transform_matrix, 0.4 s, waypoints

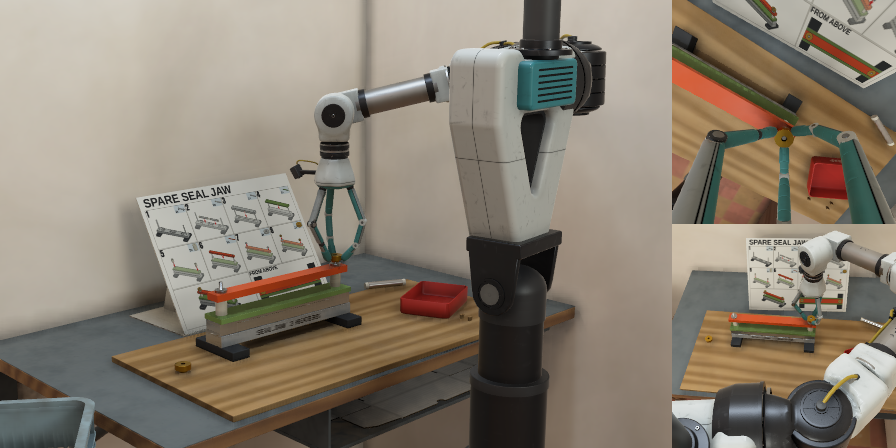R 557 -255 152, 0 0 -100, -14 -99 0, 24, tips 0 -18 198, 16 9 198, -16 10 199. Base. Camera -739 1331 674, 62 -76 -22, -77 -63 0
matrix: 0.991 -0.136 -0.003 0.557 -0.136 -0.991 -0.005 -0.255 -0.002 0.005 -1.000 0.152; gripper: 0.024; thumb: 0.000 -0.018 0.198; index: 0.016 0.009 0.198; middle: -0.016 0.010 0.199
base: 0.000 0.000 0.000

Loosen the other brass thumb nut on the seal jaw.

matrix: 0.598 0.802 0.002 0.556 0.802 -0.598 -0.003 -0.254 -0.001 0.003 -1.000 0.152; gripper: 0.010; thumb: 0.000 -0.007 0.194; index: -0.001 -0.001 0.191; middle: 0.003 -0.002 0.192
